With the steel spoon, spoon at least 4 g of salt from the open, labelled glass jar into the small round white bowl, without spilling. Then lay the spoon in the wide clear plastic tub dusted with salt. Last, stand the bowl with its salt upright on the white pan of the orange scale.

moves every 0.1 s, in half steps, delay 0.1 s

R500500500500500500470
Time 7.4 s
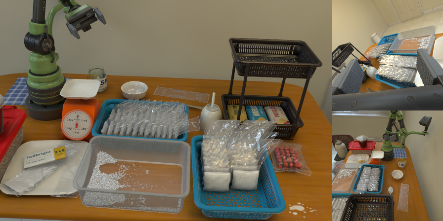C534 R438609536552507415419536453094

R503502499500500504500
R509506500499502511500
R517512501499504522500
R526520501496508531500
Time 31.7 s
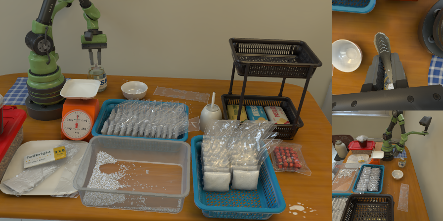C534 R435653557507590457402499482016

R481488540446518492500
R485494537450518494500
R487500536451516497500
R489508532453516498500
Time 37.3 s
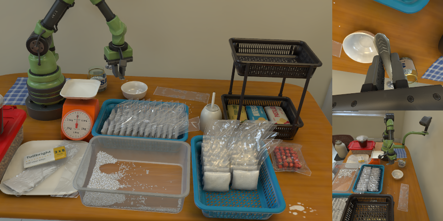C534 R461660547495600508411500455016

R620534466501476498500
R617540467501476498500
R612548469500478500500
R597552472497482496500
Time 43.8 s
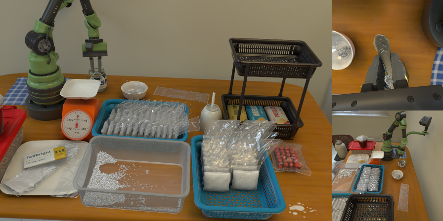C534 R435664561505596472402499480016

R508490479517494501500
R508486479510496502500
R509484476510496502500
R510484478512494503500
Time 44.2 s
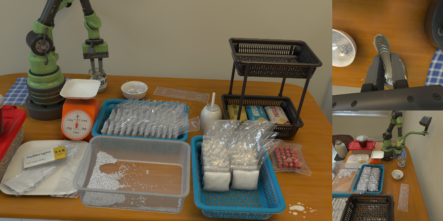C534 R437662557504599483403500476016

R511484481515494505500
R511486485520492505500
R512490488523492507500
R512494488527490508500
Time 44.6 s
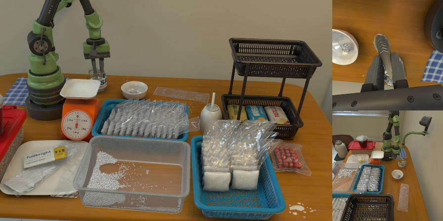C534 R438660554502600493404500473016

R513498491527490508500
R510500493522492506500
hold
hold
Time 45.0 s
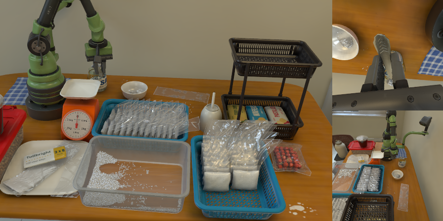C534 R440659553498600506405500469016

hold
hold
hold
hold
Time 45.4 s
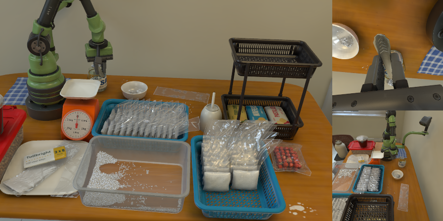C534 R440659553497600507405500468016

hold
R500498500505500503500
R503496499510500502500
R520490494512496503500
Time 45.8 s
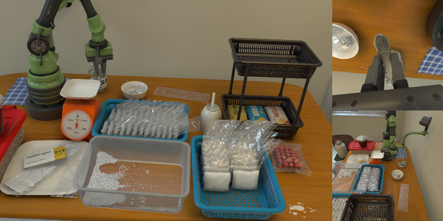C534 R440659553497600509405500468016

R541486488512492503500
R572490478507486503500
R595500472504482502500
R613510467502480501500
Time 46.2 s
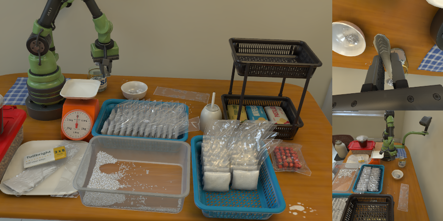C534 R450658550494599514407500462016

R618516465501478498500
R620522466501478498500
R620528466501476498500
R619534467500478500500
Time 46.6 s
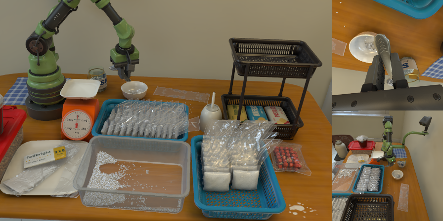C534 R466660545492599514412500452016

R617540467500478500500
R609548469501480498500
R594552473497482496500
R555538482487494490500
